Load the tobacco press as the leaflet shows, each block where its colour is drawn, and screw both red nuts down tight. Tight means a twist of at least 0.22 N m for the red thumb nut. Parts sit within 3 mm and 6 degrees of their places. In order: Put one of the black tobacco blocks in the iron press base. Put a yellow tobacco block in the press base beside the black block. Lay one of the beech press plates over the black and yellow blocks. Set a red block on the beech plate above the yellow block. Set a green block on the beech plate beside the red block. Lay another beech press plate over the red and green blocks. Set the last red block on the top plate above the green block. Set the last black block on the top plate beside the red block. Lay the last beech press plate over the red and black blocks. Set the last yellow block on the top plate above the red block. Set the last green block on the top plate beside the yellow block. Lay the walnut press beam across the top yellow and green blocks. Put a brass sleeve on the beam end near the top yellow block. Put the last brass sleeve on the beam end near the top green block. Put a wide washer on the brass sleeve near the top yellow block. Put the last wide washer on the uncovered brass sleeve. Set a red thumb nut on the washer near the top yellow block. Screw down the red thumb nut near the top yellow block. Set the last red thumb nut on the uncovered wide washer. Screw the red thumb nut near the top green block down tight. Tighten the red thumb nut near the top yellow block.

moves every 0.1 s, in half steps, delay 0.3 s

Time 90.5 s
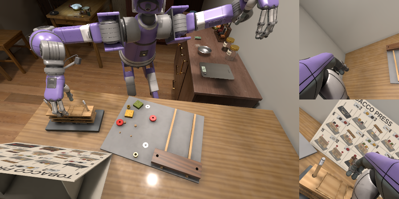C550 R421616345501600501497501400062t514508624i524585625m507586625r490540563e378588428 L599553390500600500471500596096t515512623i521394624m504394625r487393622e623558456

R563474511500466500500
R567492511500464500500
R569500510500464500500
R569502510500464500500
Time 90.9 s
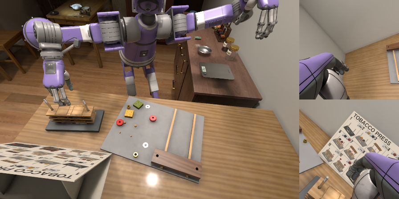C550 R429604347501600500513500401062t514508624i524585625m507586625r490540566e379586423 L599553390500600500471500596096t515512623i521394624m504394625r487393622e623558456

R565504510500464500500
R562510509500464500500
R562516509502464499500
R560520508499464498500
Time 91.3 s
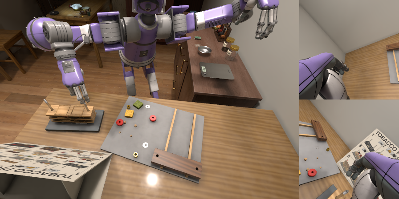C550 R446604349500600500542500409062t514508624i524585625m507586625r490540566e381582415 L599553390500600500471500596096t515512623i521394624m504394625r487393622e623558456

R556524509499462498500
R551532509500464500500
R551538507500464500500
R546542507499464498500
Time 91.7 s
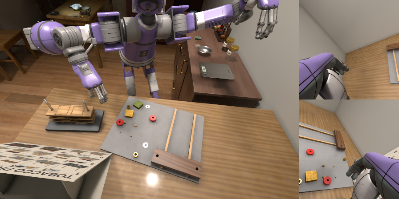C550 R457607351500600500562500422062t514508624i524585625m507586625r490540566e382581410 L599553390500600500471500596096t515512623i521394624m504394625r487393622e623558456

R544548508499464498500
R544552508500464500500
R544554506500464500500e516496465 Le499500498
R542554507499464498500
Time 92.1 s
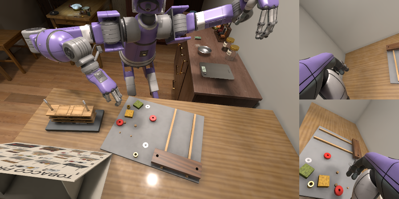C550 R469617353500600500583500445062t514508624i524585625m507586625r490540566e385580403 L599553390500600500471500596096t515512623i521394624m504394625r487393622e623558456

R542552507499464498500
R539554506500466500500
R535554505500470500500
R523548503500480500500
